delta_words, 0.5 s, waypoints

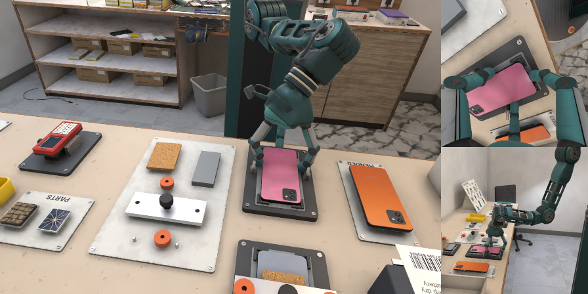R 141 381 484, 0 100 -1, 93 0 37, 74, tips 0 -48 152, 33 19 151, -43 25 152. Base. Camera 1208, 2 60 80, 100 -3 0

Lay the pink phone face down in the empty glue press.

R down 1 tipaway 0 open 9t500496500i504503500m496502500 B500500500
